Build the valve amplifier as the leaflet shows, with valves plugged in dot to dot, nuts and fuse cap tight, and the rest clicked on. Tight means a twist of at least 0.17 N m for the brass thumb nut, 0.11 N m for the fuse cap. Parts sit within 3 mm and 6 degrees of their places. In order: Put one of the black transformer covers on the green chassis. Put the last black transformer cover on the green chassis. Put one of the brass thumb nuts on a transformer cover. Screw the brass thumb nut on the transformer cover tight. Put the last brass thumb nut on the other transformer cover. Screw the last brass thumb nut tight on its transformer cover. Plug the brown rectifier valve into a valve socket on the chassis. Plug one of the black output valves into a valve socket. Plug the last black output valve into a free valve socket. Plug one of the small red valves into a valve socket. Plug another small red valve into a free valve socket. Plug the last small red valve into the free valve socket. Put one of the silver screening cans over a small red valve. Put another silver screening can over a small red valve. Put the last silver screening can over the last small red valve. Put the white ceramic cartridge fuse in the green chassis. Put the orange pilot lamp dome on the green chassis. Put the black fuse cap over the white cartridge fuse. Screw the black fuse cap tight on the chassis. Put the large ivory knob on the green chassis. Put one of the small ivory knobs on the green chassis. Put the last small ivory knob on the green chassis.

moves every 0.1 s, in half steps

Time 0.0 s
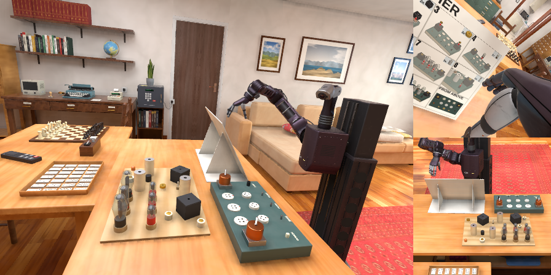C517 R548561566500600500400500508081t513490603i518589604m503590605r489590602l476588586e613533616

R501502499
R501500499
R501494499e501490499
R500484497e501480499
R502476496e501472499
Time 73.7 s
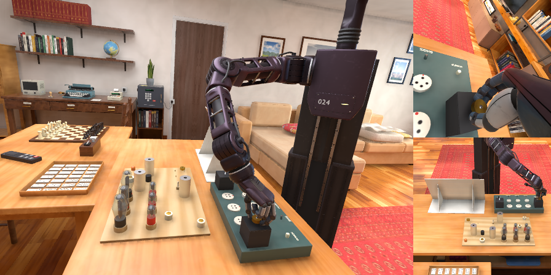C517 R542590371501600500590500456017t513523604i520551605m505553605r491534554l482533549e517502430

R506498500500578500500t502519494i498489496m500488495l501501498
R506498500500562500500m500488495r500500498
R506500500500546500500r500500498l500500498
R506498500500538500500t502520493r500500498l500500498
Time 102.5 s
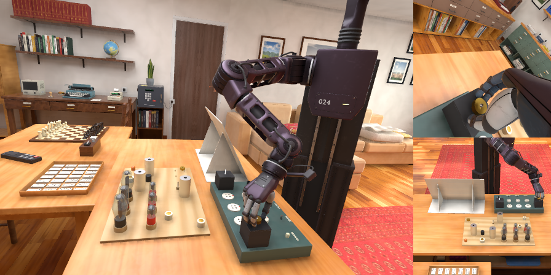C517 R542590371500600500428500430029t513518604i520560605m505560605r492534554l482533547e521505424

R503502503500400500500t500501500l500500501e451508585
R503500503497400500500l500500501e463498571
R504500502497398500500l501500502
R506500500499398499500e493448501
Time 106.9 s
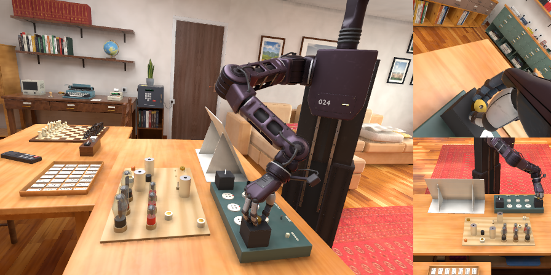C517 R542590370500600500410500456017t514523604i521550606m506555606r491535547l482535543e525508420

Rt500495500i500503500m500503500e499498501
R504502504t500494500i500509499m500505499r500500502l500500501
Rt499498500i499508498r500500505l501498502
Ri499507498m500502499l500498504
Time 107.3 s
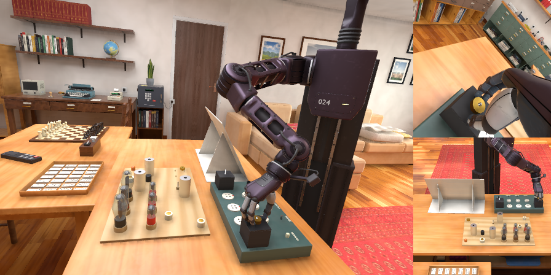C517 R542590371500600500409500459029t513518604i521558606m506560606r492534548l482535544e526507419

R504502499500492500500t499500501i499503500r499500502l500499503
R506502497500460500500i499500501r499500502
R504502499499428501500l500500501
R504500502500410500500r500500502l500500501e451496568
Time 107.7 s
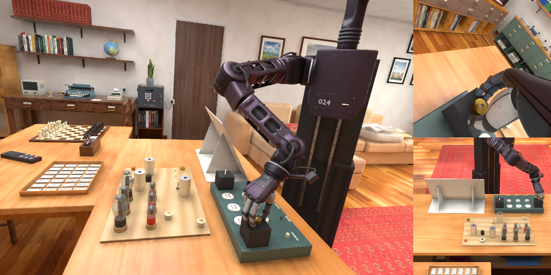C517 R542590370500600500417500444031t513518605i520562605m506561605r491534552l482533547e523506422

R503500503500404500500t500507499i500495500m500495500r500500503l500500503e448504582
R501500501499402499500i500495500e452508586
R503500500497410500500i500495500m500495500
R504500502497444500500t500499500i500495500m500495500
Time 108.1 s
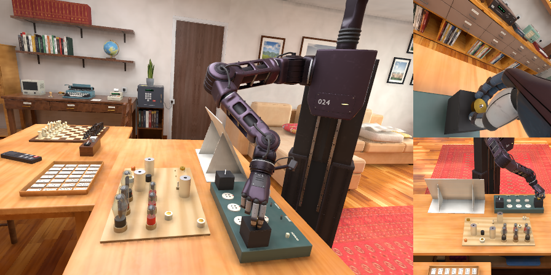C517 R542590370500600500475500403021t513523604i520557605m506556605r491534556l482533550e515507436

Ri500495500m500495500
Ri500495500m499500500
Ri500495500m500501500
Ri500494500
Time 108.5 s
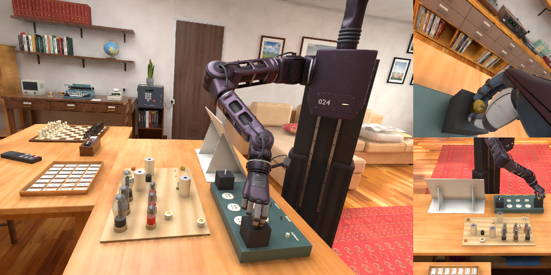C517 R542590370500600500484500401020t513521605i520552606m505554606r491534556l482533550e514506437

R503502503500504500500t500508498i499496498m500495498r500500499
R503502503500520500500t501516496i498493497m500491497r500500497l501500498
R504502502500538500500t501517496i498493497
R504502502501548501500t501518494i498491496m499491496
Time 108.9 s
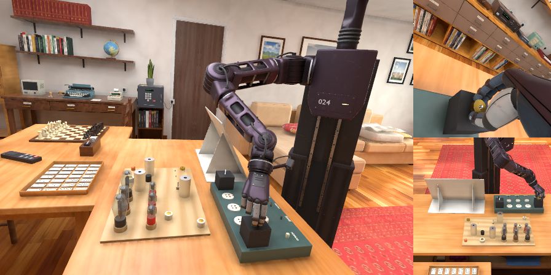C517 R542590370500600499472499404016t513523604i520551605m506553605r491534553l482533549e515508437

R504502502501550501500t502521493i498489496m499489496r500500498l501500498
R504502502500550500500t503522492i498488496m499488495r500500498e510512485
R504500502500550500500r500500498l500500498
R504502502500550500500t503523491i498488495m499487494r500500498l500500498e515506475
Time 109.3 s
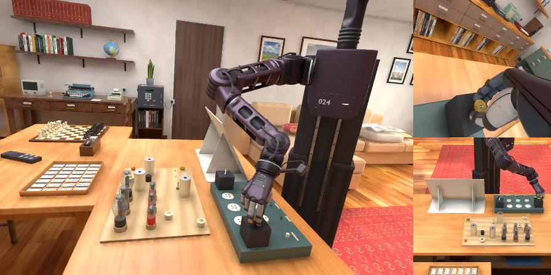C517 R542590370500600499440500420015t513524604i520550605m505553605r492534551l483533547e518512432

R506502503501546501500t503522492i498489495m499488495r500500498
R506500503501528501500r500500498l500500498
Rt503523491i497488495m500487494r500501498
R504500504500502500500t503526489i497486494m500485493l500501498
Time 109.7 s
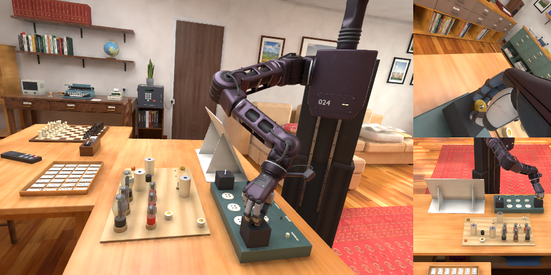C517 R542590370500600500425500434015t513524604i520550605m504553605r492534549l482533544e520513428

Rt504528487i497484493m500484492r500501499
hold
R506500503500494500500t501514496i498492498m500492497
R506500503500490500500t500499500i499500500m499500500l500499501
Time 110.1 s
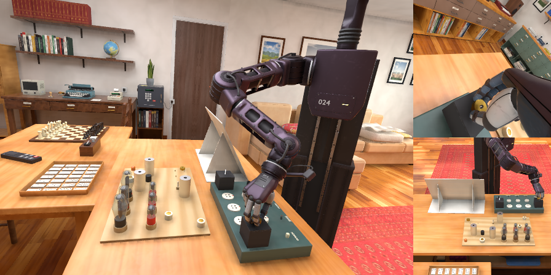C517 R542590370500600500425500434015t513525604i520551605m504554605r492535548l482534543e520513428

R504500502500488500500t500497500i500502500m500502500
R504502502t500496500i500504500m500504500
Rt500493500i500508499m501506499r500500502l500500501
Rt500495500i500508499l501500503
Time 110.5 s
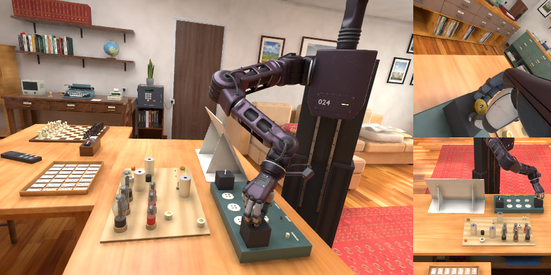C517 R542590370500600500428500430025t513520604i520556605m504558605r492535548l482533544e520513429

R503500500500480500500t500498500i500505500m501503500r500499505l501499503e488484514
R504500502500448500500t500502500i500501500m501500500r500499506l500500504
R503500503500420500500t500505500i500496500m500496500l500500504
R501502504500406500500m500495500
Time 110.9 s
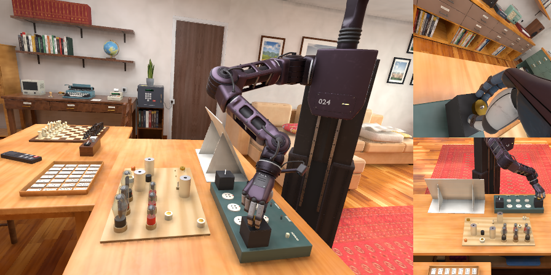C517 R542590370500600500445500416029t513519604i520561605m505561605r492534554l482533548e517509433

R501500504500424500500t500504500i500496500m500496500
R503498503500460500500i500496500m500496500
Rt500498500i500496500m500495500
Ri500496500
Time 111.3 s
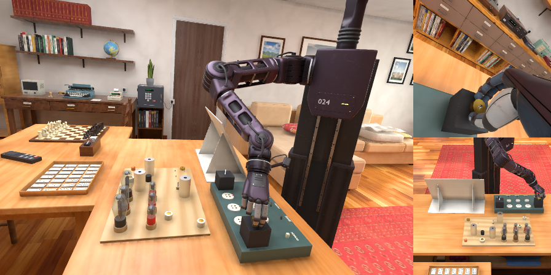C517 R542590370500600500485500401021t513521604i520554605m505555605r492534555l482533550e514506437

R504502502i500496500m500501500
Ri500496500
R506502503500512500500i500498500
R506502503500532500500t500510498i499496498m500494498r500500499l500500499
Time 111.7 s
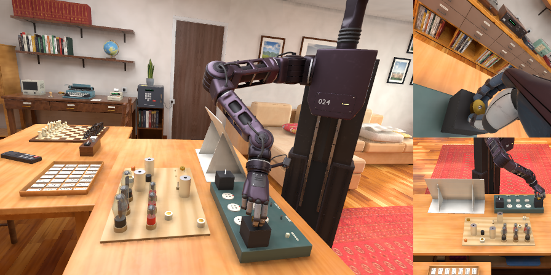C517 R542590370500600500484500401021t513520604i520552605m505555605r492534555l482533550e514506437

R506502503500546500500t501516496i498493497m500490497r500500497l501500498
R504502502500550500500t501517495i498492497m499490496
R504502502500550500500t503519494i498491497m499488495l501500498
R504502502501550501500t503521493i499490497m499488495r500500498l500500498
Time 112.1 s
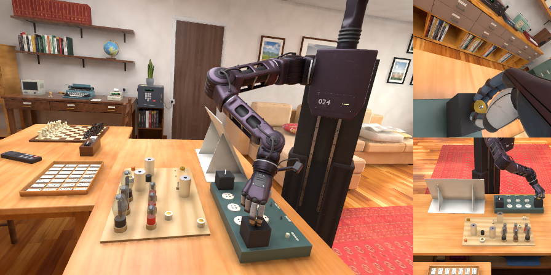C517 R542590370501600500451500413016t512523604i519550605m505554605r492534553l483533548e516511435

R506502503501550501500r500500498l500500498e513512479
R504502502501550501500t503522492i498490496m500487494r500500498l500500498e515506475
R504502502500538500500t504524490i497489495m499485493r500500498l500500498
Rt505527488i497487494m499483492r500500498
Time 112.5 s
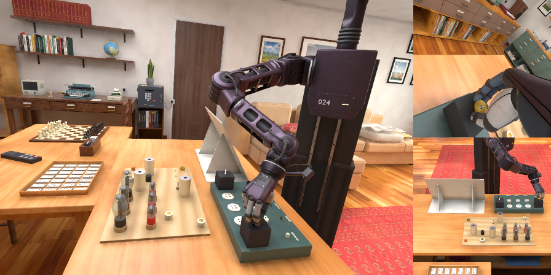C517 R542590370500600500426500433016t511524604i519550605m505554605r492534550l482533545e520514429

Rt506529487r500500498l500501498
Ri498486494r500501498
Rm499482491
Rt504520492i499490496m499487494
R504502504501494501500t501506499i500497499m500496499r500499501
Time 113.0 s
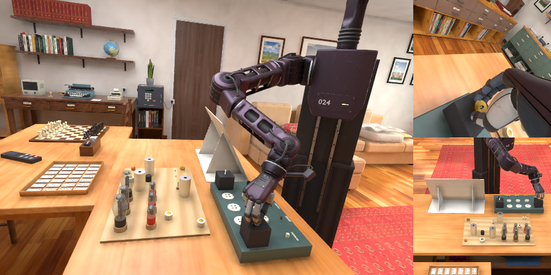C517 R542590370500600500425500434016t511524603i519550605m505554605r492534548l482534544e520514429

R504502504501490501500t500499500i500501500m500501500
R504502504500490500500t500497500i500503500m500503500
Rt500495500i500506500m500505500l500500501
Rt500494500i500508500m500506499r500500503l500499502
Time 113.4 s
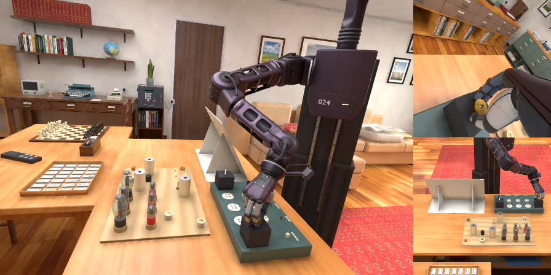C517 R542590370500600500428500430023t511521604i519555605m505558605r492533549l482534544e520514430

R504500502500494500500t501497501i500508500m500504500l500499504
R503500500500464500500i500504500m500501500e482482522
R501500501500434500500t501505500i501497500m500496500r499500505l500500504
R501500501499410501500t501506500i500497500m500495500e469462543
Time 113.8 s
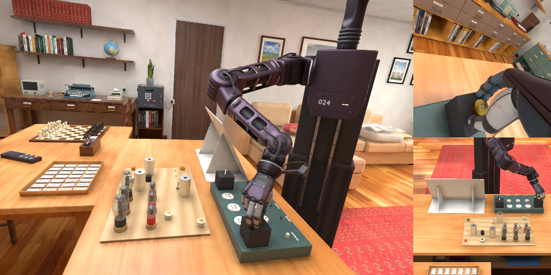C517 R542590370500600500446500416029t512519604i520560605m505560605r492533553l482533548e517511433

R503500503499412501500i500496500m500495500
R503498503500442500500t500499500i500496500m500495500
R501500501500476500500m500495500
Ri500496500m499500500
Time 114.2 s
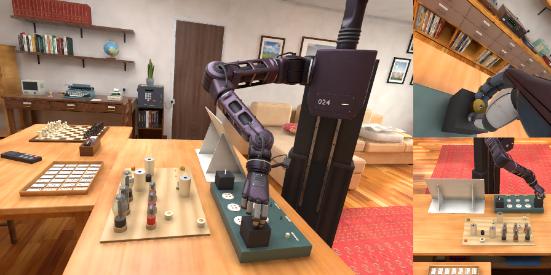C517 R542590370500600500484500401022t513520604i520555605m506555606r491533556l482533550e514506437

Ri500496500
Ri500496500
R506502503500504500500t500501500i500501500m501499500
R504502502500522500500t501511498i499496499m500494498r500501498l501500499
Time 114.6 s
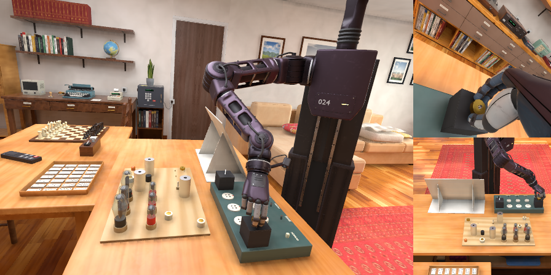C517 R542590370500600499484499401022t513520604i520553605m505556605r491533556l482533550e514506437

R504502502500540500500t501516496i499493498m500491497r500500497l501500498
R504500502500548500500m500493497e507514490
R507500502500550500500t502517495i499492497m500493497r500500498l501500498
R506502500500550500500t505520493i498491496m500491496r500500498l501500498
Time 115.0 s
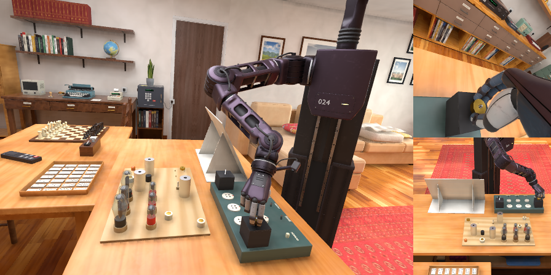C517 R542590370500600499459500409018t510523604i520552605m505553605r491533553l482533548e516510435

R506502500501550501500t506523491i498490496m499489495r500500498
R504500502501550501500t507525490i498490496m499487494r500500498l500500498e513510479
R503500503501546501500t505520493i498493497m499488495r500500498l500500498
R503500503500528500500t506522492i498491497m499486494r500500498
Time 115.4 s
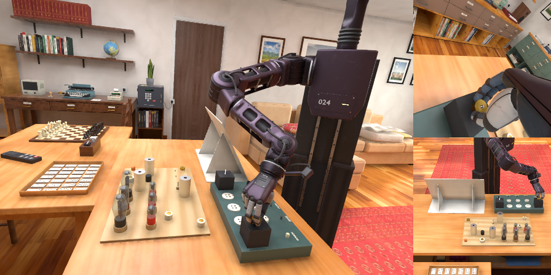C517 R542590370500600500428500431015t511525603i520550604m505554605r492533551l482533545e520513430

R503500503500512500500t506525490i498489496m499485493r500501498l500501498
Rt507528487i498488495m499483492
Rr500501499
Rt506527488m500484492r500501499
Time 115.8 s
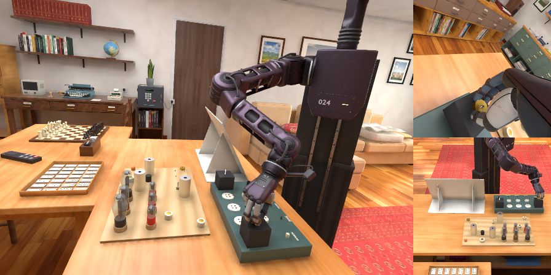C517 R542590370500600500424500435015t512525603i520550604m504554605r492534549l482534543e520514429

R503500503500496500500t502513496i499494498m501492497
R503500503500490500500t499499500i500501500m501500500r500500501
R504500504501490501500t499498500i500502500m500502500r500499501
R504500504501494501500t499496500i500504500m499504500
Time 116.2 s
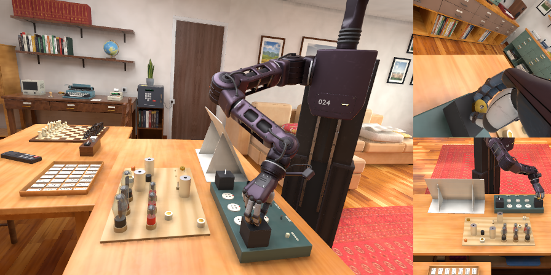C517 R542590370500600500427500431019t512523604i520552605m505556605r492534549l482534543e520514430

Rt500495500i500507500m500506500r500500502l500500501
R504502502500498500500i500508501r500500502l500499503
R503502500500478500500t501497501i500505501m501502500r500501504
R501502501500448500500t501501501i500500501m501499500r500499504l500499504
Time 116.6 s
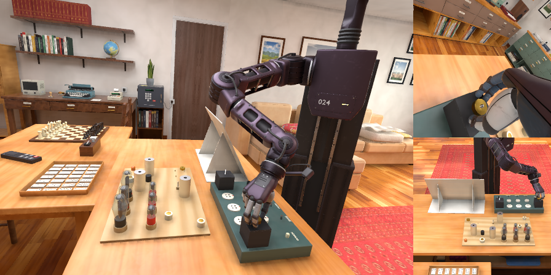C517 R542590370500600500431500427030t512518604i520561605m505561605r492534551l482533546e519513431

R500500503500420500500t501505501i500495500m501495500r500500504l500500504e469466543
R503500503500406500500i500494500
R503500503499424499500t500505500i500494500m500495500
R504500502499460499500t500500499i500494500m500495500
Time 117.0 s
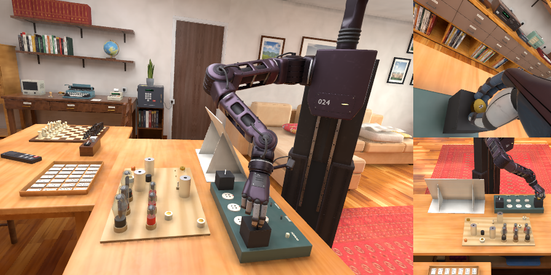C517 R542590370500600500475500403022t513522605i520555606m506557605r492534555l482533549e514507437

Ri500494500m500495500
Ri500493500m500499500
Rt500509498i499496498m500497498
Rt502523494i498492496m499491496r500500498l501500498
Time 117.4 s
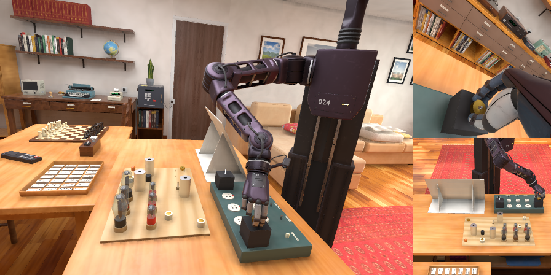C517 R542590370500600500485500401018t513521604i521550606m506553605r492534555l482533550e514507438

R504502504500512500500t503531488i497487494m499487494
R504500502500532500500t502524492i498489496m499489496r500500497e504506493
R504500502501546501500t502524491i498488495m500488494l500500498
R504500502501550501500t504525490i497487495m499486494r500500498
